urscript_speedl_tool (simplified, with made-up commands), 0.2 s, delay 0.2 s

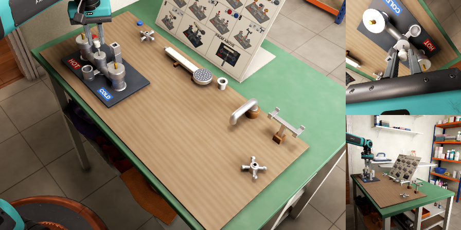R -222 646 810, 0 100 0, -99 0 -14, 22. Camera 790, 1 78 63, 100 -1 0

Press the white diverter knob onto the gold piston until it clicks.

speedl(in_tool([0.000, -0.002, 0.016, 0.00, 0.00, 0.00]), a=5)
rq_move(226)
